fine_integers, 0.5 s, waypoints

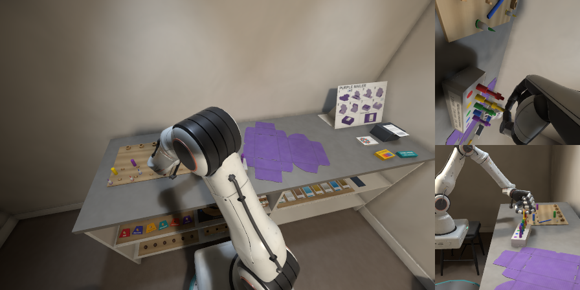R 562 -3 947, -17 -95 -26, 98 -18 0, 0, tips 25 55 154, 27 77 157, 9 64 91, -14 60 82, -31 59 74. Base. Camera 22 138 1519, 70 -17 -69, -24 -97 0
56155,-276,94654,15433,12937,-11887,0,2489,5494,15448,2664,7715,15654,926,6371,9104,-1433,6001,8159,-3076,5857,7408,0,0,0

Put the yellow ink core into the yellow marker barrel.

56151,-248,92509,15438,12961,-11859,0,2467,5826,15244,2724,7354,15463,925,6318,9142,-1449,6031,8113,-2996,5814,7447,-7,12,-1
